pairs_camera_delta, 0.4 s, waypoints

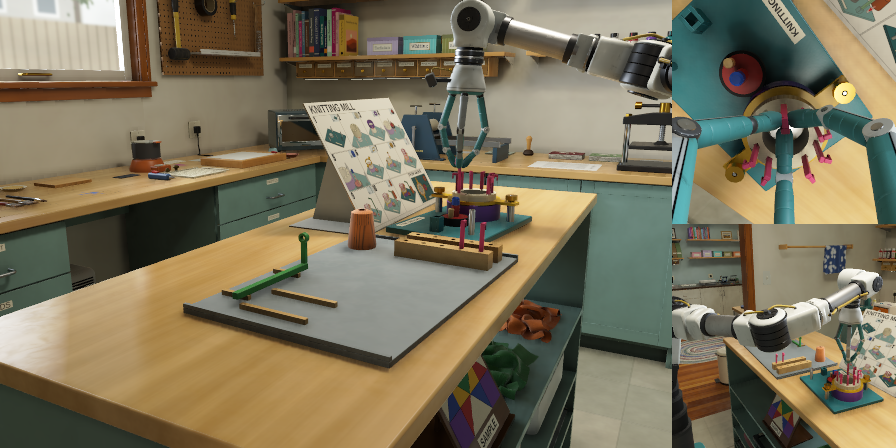R 265 -132 1320, -4 97 23, 27 -21 94, 4, tips 0 -7 199, 8 4 199, -7 4 199. Camera 311, -1 -97 -23

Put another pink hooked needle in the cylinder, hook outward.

position x=+0 y=+10 z=+3 grip=-4 thumb thumb_x=+0 thumb_y=+6 thumb_z=-2 index index_x=-8 index_y=-5 index_z=-4 middle middle_x=+8 middle_y=-5 middle_z=-4
